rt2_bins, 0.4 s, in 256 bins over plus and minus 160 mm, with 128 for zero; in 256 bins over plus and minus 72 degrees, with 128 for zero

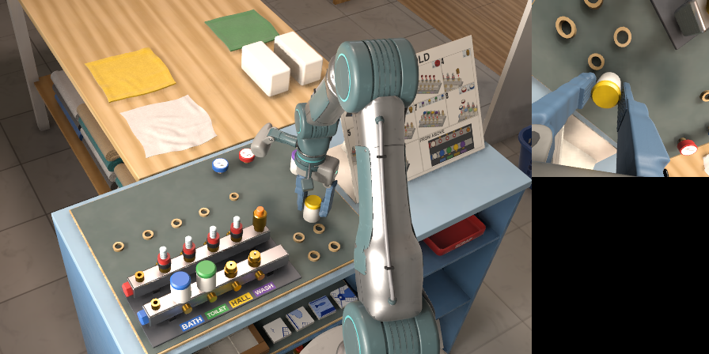R 492 -172 45, -1 0 -100, 83 56 0, 39. Base. Camera -330 502 1172, 59 -40 -70, -52 -85 5

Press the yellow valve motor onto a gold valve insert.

0 128 130 147 128 128 128 158 128 128 128
